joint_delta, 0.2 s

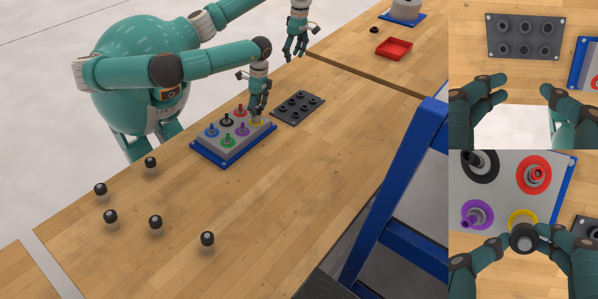R joints 134 19 -87 73 113 -83 -27, 446 148 965, -2 3 -100, -29 96 3, 25, tips 0 -22 144, 12 21 146, -12 21 146. L joints 131 101 -85 108 -67 104 -52, 418 374 1072, -1 0 -100, 3 -100 0, 40, tips 0 29 145, 12 -28 147, -12 -27 146. Torso joints 408. Base. Camera 1052 -603 1700, -52 50 -70, 71 71 -2

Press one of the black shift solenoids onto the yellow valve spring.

R492495492500496509499485t500537479i500470486m500470486 L499499500497499500498501t500500500i500500500m500500500 B500500500
